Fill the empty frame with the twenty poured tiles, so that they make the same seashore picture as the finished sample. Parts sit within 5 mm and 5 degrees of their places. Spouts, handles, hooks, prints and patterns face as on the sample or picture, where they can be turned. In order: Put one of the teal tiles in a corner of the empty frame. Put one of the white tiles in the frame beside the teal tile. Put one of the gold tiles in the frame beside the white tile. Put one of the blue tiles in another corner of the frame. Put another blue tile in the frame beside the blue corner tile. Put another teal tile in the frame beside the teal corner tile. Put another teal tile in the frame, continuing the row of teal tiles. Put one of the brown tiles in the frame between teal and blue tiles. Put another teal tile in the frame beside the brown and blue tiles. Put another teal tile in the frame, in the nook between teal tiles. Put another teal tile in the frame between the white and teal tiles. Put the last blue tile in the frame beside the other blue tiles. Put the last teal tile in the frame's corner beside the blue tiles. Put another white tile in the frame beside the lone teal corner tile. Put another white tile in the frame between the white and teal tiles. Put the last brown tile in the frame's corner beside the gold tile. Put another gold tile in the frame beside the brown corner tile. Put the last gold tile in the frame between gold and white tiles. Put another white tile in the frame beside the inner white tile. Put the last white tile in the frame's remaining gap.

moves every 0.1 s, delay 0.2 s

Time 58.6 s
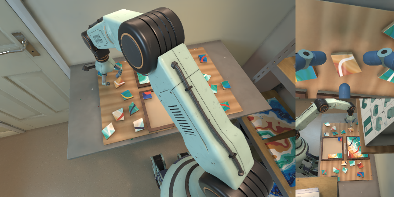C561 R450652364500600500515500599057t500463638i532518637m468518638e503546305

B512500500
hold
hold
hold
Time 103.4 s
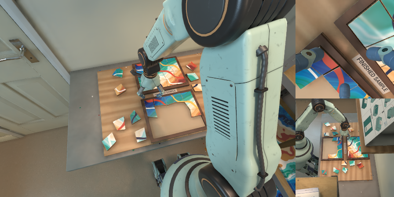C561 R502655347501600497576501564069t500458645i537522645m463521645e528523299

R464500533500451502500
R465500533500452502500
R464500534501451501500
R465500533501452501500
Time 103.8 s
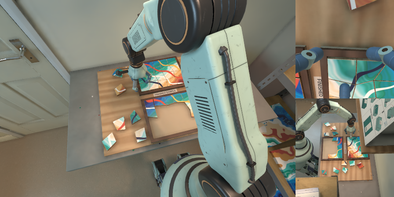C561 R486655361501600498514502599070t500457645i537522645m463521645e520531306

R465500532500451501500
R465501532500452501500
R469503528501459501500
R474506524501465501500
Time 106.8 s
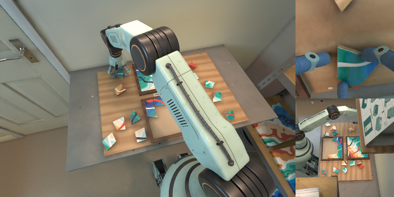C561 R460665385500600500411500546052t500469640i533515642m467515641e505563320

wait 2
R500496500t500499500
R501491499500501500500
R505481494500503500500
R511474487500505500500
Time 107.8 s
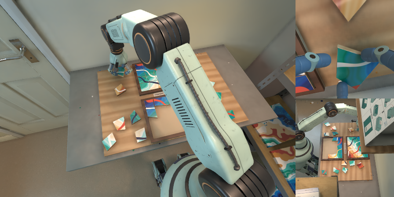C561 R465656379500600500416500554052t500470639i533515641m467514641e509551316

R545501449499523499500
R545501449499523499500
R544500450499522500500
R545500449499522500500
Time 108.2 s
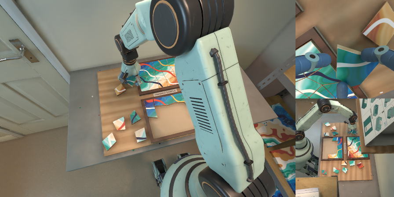C561 R483654360500600500436499577052t500470639i533515641m467514641e519531305

R545501449499522499500
R544502450499522499500
R540504455499520499500
R534506462499517499500
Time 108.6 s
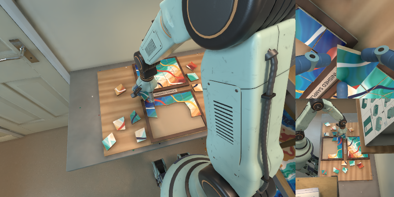C561 R502654338499600501465499594052t500470639i533515641m467514641e528519294

R524509473499512500500
R515510484499507500500
R507507492499504499500
hold
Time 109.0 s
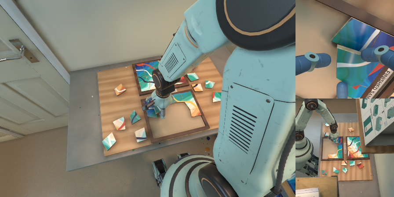C561 R517656321499600500491500600052t500470639i533515641m467514641e535514289

R500500500
hold
R500500500
hold
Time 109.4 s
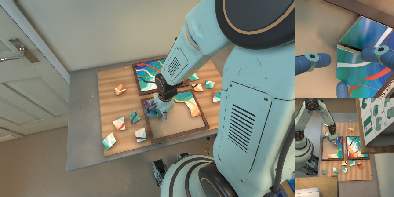C561 R518658320500600500493500600052t500470639i533515641m467514641e535514289

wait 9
R500501500501500500500
R501503500503500500500
R501504500503500500500
R500505500
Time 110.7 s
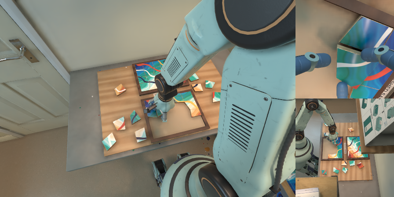C561 R518658319500600501493499600052t500470639i533515641m467514641e534514289

R499505500
R499505501
R499505501
hold
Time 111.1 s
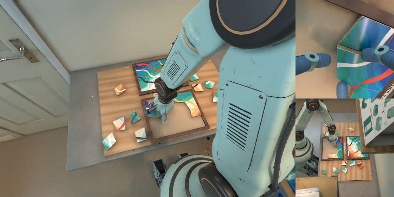C561 R518660319500600503493497600052t500470639i533515641m467514641e534515290

R500501501
hold
hold
hold
hold
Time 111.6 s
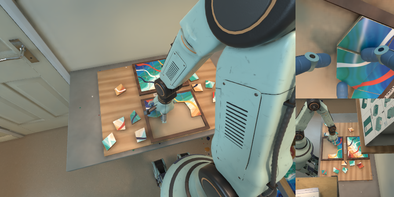C561 R518661320500600503493497600052t500470639i533515641m467514641e533516292

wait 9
R500500499i490498497m510498497
R500500498t500497502i494500499m506500499
Rt500492504i500503502m500504502
Rt500490504i503505503m496506503
R500498500i504506503m496506503
R500497500i504507503m497504502
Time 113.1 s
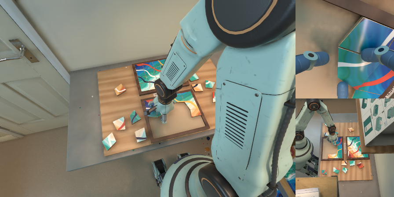C561 R518661319500600503493497600056t500465641i533515641m467516642e533516291

R500495500i503505502
R500493500t500499501i501501500
R500495500t500499501
R500498500i499499499
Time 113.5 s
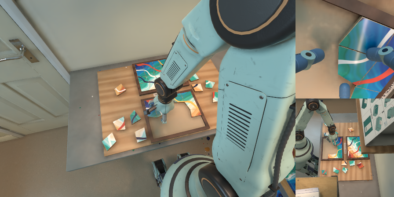C561 R518659319500600503493497600068t500459643i537522645m464521644e534515289

hold
hold
R506494499500503500500t500503496i496497494m504497494
R515489499500506500500t500505494
R529490498500512500500i496498494m504498494
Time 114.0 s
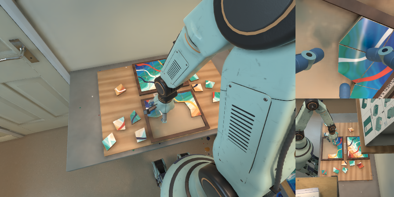C561 R518658319500600503494497600067t500459644i536521644m464521644e535514288

R542494499500517500500t500502500i498499500m502499500
R555497503499522501500t500504500i494497499m506497499
R562500506499526501500t500501499i499500500m500500499
R567501504499528500500t500501501i497498498m503498498
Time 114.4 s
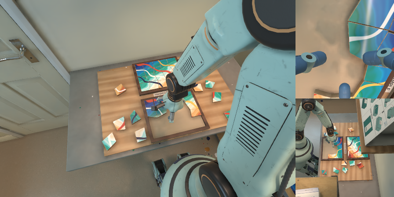C561 R533654319500600503514497599056t500463639i531518638m469518639e543511285

R568500499499527499500t500497500i503501499m498502499
R568500493499527499500t500499499m498501500
R568501489499528499500
R568501490499529499500
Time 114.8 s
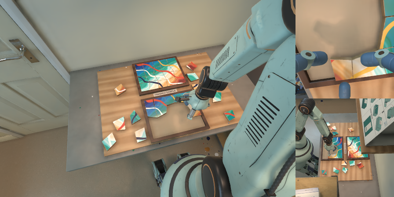C561 R561654320499600501552500585053t500464639i529517637m471517637e554511286

R567502494499528499500t500500499
R560506497499524499500
R548510498499520499500
R535515499500515498500
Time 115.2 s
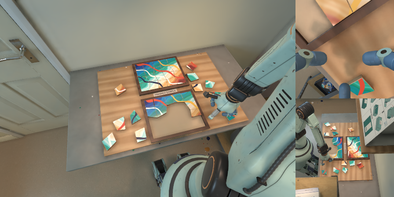C561 R590655317499600500582501557055t500464637i531518637m469518637e567514288

R522517500500509498500
R510512500500504499500
hold
hold
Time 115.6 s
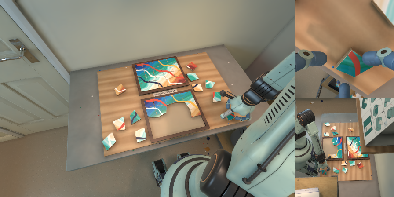C561 R603661316500600500591500541056t500464637i531518637m469518637e576518293

R500500500
hold
R500504500
R500507500
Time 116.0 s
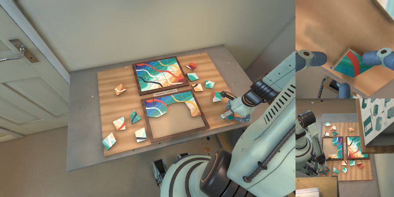C561 R603661316500600500592500540056t500464637i531518637m469518637e576518293

R500509500
R500509500
R500507500
R500504501
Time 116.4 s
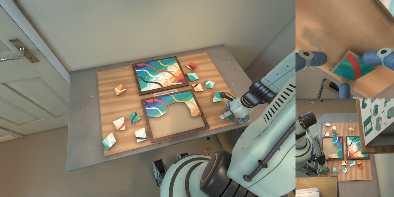C561 R603664316500600500591500540056t500464637i531518637m469518637e578521295

hold
R500500500
hold
hold
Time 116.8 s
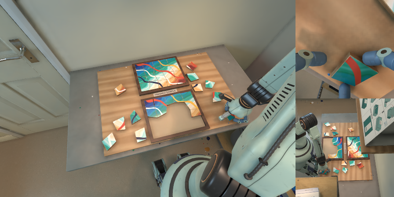C561 R603666316500600500591500540056t500464637i531518637m469518637e578521296

Rt500503498i494497495m505497495
R501500500t500512495i489494495m510494495
Rm510494496
Ri501501500m499501500
hold
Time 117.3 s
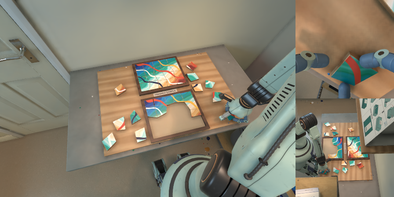C561 R603666316500600500591500540043t500473633i527514634m472514634e578521296

Rt500495503i500503500
Rt500493502i496499498m504499498
Rt500503497i487493494m513493494
Rt500505498i500500499m504498499
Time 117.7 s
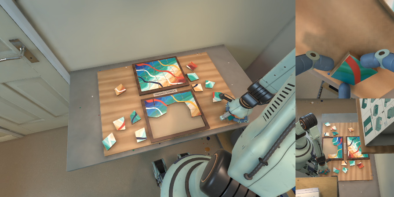C561 R603666316500600500591500540045t500472634i527516634m472516634e578521296

Rt500504498i498500499m502500499
Rt500503499i494500498m506500498
Rt500504498i491497497m508498497
hold
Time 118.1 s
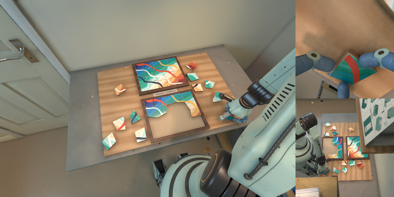C561 R603666316500600500591500540041t500476632i528515633m473514634e578521296

hold
hold
R500498501
R500497500
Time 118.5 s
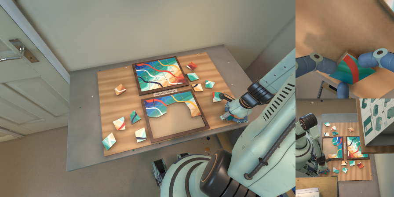C561 R603666316500600500591500540038t500480630i528513633m473513634e578521296

R500497500
R500499500
hold
hold
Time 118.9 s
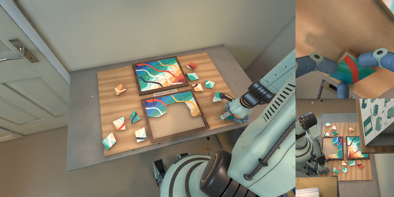C561 R603665316500600500591500540038t500480630i528513633m473513634e578521296

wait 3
R500496500
R499491500499499500500
R495483500499495499500
R490479501500488499500
R480482503500476500500
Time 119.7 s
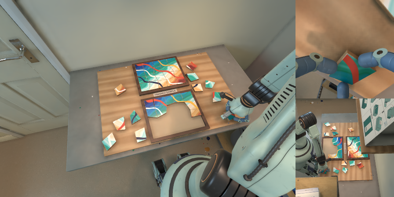C561 R603662316500600499591500542038t500480630i528513633m473513634e575518293

R471489505500464501500
R466495506499457501500
R463499506499454500500
R461500506500451500500
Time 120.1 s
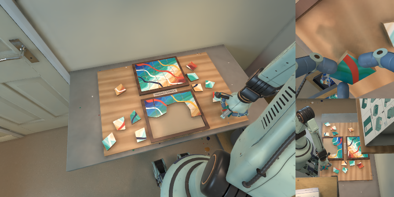C561 R595656318501600500572500570038t500480630i528513633m473513634e568514289

R462500506500452501500
R462500507500452501500
R461501507500452501500
R461500506499451501500
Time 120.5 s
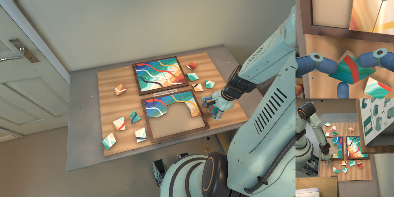C561 R577655321501600500500500600038t500480630i528513633m473513634e558513289

R462500506499452501500
R461500507500451501500
R461500506500452501500
R461500506500452501500
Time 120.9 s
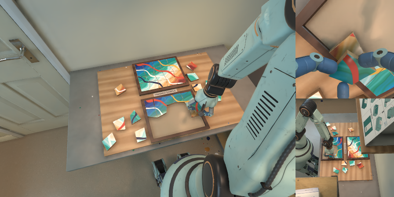C561 R560656323501600499432501574038t500480630i528513633m473513634e551513289

R461501506500452501500
R464503506500455501500
R469505506500461501500
R477508504500471501500
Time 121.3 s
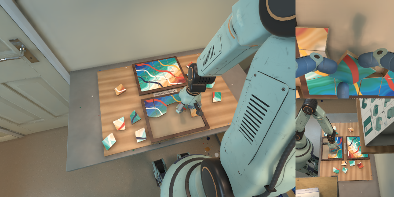C561 R543656326501600499401501511038t500480630i528513633m473513634e544514290

R486510502500482501500
R494507501500492500500
R498503500500498500500
R500500500
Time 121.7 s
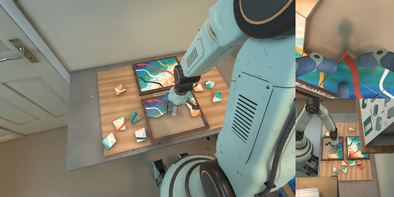C561 R534660327501600499404500472038t500480630i527513633m473513634e541516294

hold
hold
hold
hold
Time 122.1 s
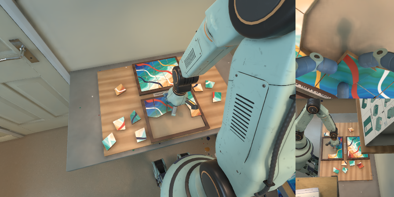C561 R534660327500600499404500472038t500480630i527513633m473513634e541516294

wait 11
R499501499499500501500
R499503499
R500505500
R500506500
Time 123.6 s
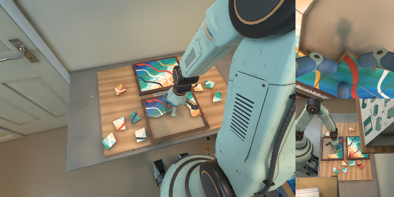C561 R534660327500600499404499472038t500480630i527513633m473513634e541517295

R500506501
R500505501
R500504501
hold
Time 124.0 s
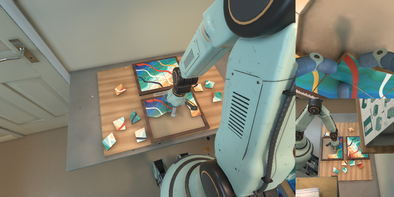C561 R534663327500600499404499472038t500480630i527513633m473513634e540518297

R500501500m508498497
hold
R500501500
hold
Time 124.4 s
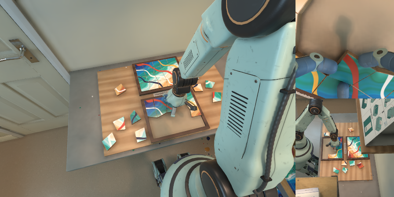C561 R534663328500600499404499472038t500480630i528513634m473513633e540519298

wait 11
R501501500t500499500
R502501501t500496502i494500498m506500499
Rt500491504i498502500m501502501
R501500500t500488504i501504501m498504502
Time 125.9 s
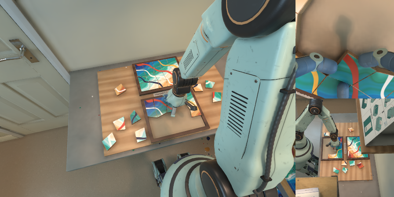C561 R534663328500600499404499472038t500479630i528513634m473513633e541519298

R500498500i501504501m497504502
R500497500t500494501i502503501m497505502
R500494500
R500492500i501500500m499501500
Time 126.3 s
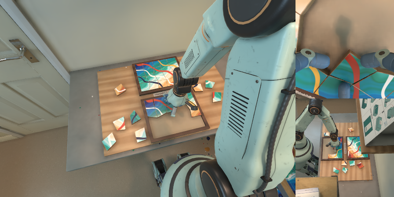C561 R534663328500600499404499472050t500467634i529517635m471516635e541518297

hold
Rt500500501m500499500
hold
hold
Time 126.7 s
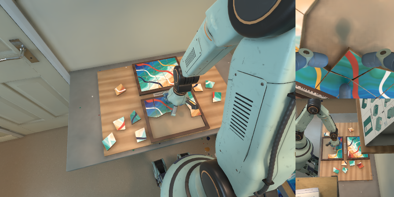C561 R534661328500600499404499472052t500466634i530517635m470517635e541517295

R504486504500508500500t500498502i502501503m498501503
R510474509500517500500
R519476515500530500500i502501503
R525486521500541499500
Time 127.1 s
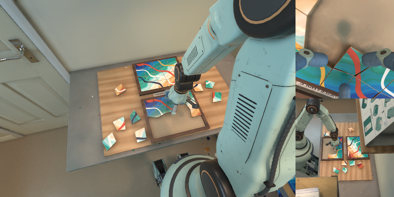C561 R536657329500600499402499480054t500465636i531517636m469518637e542516293

R528493525500546499500
R529498525500547499500
R530500525500548499500
R530500525500549499500
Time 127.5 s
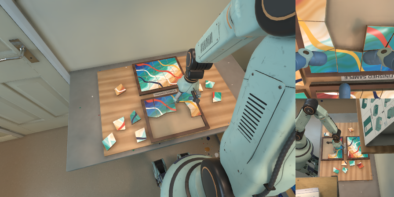C561 R546651338499600499408500540057t500464637i532518638m468518638e547514291

R529500525500549499500
R529500525501548499500
R529500525501548499500
R527500523501545500500
